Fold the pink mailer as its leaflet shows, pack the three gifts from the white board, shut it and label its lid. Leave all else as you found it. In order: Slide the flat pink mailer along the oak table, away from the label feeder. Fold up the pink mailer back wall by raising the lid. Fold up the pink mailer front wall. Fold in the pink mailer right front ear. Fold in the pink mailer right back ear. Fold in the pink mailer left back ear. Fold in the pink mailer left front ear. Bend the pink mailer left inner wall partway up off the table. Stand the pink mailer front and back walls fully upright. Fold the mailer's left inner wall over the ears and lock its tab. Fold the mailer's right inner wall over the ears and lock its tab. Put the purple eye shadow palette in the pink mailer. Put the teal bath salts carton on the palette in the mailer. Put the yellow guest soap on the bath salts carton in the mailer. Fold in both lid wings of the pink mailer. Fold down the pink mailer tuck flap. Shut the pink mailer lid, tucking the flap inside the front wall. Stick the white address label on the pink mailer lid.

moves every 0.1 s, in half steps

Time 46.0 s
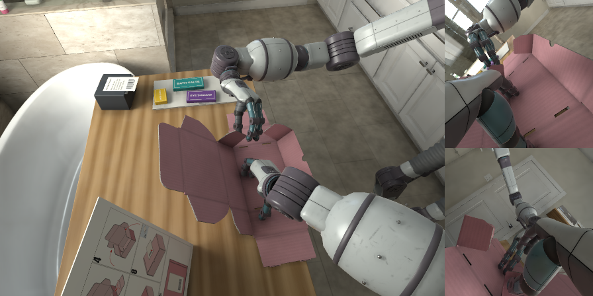C554 R515663375497571429542437435066t521515653i530601654m506601654e604652463 L520678335479598498519502402115t523509651i530377655m506369655e618601241

R484512429499524476500e507518474 Li503506501
R469526438497524476500
R459536450497524476500t500501500
R464534466499518484500 Li504508502
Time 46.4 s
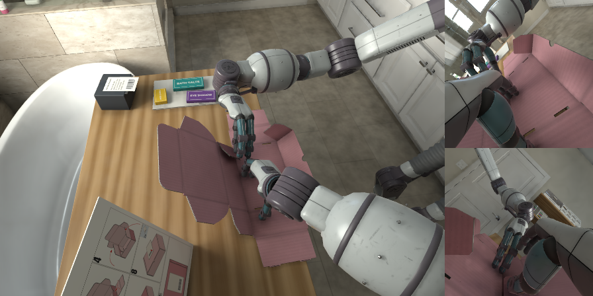C554 R510667363498571429520431431065t522516654i530600654m506601654e605655457 L520678334479598498519502402114t522508651i530376655m506371655e618601241

Li503509502
R504502506500498504500 Li503510502
R526480530501486514500t499499500 Lt501500500
R535470550501478522500i501501501 Li504510502
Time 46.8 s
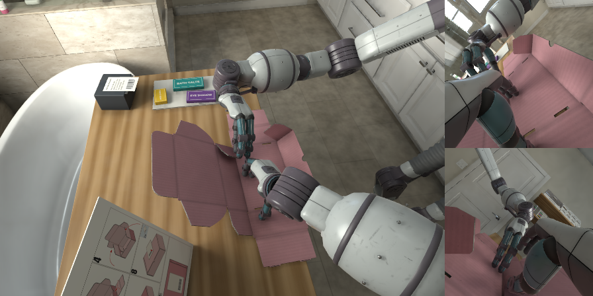C554 R512666366497571429526432431064t521516653i529601654m506601654e605655457 L520678335479598498518502402115t523509651i529377655m507370655e618601241

R534472564502474528500t499500500i502500501 Li504512503m498499499
R523486561505486518500t500504500i500496500m500496500 Li504512503
R511496549512508501500t500507500i500492500m500493500
R506502534515524487500t501510500i500489500m500490500e533504558 Li504510502
